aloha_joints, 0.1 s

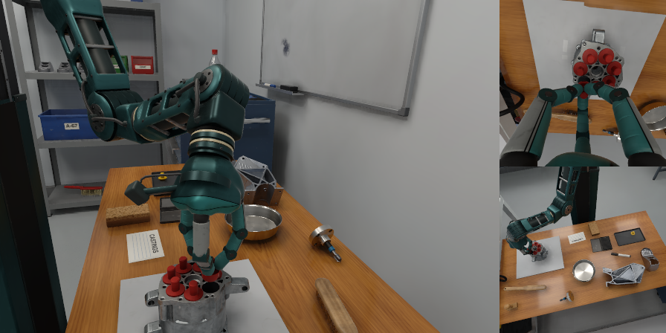R joints 46 22 89 -35 -89 -125, 352 -367 150, 0 0 -100, 29 96 0, 5, tips 0 -9 152, 10 6 152, -11 6 152. Torso joints 708. Base. Camera 332 -762 427, 18 93 -31, 98 -17 3
[0.795, 0.388, 1.551, -0.602, -1.559, -2.181, 0.04, 0.000, -0.009, 0.152, 0.010, 0.006, 0.152, -0.011, 0.006, 0.152, 0.708, 0.000, 0.000, 0.000]

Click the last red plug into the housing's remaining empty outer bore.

[0.795, 0.384, 1.535, -0.603, -1.542, -2.169, 0.17, 0.000, 0.015, 0.136, -0.021, -0.010, 0.126, 0.021, -0.011, 0.126, 0.708, 0.000, 0.000, 0.000]
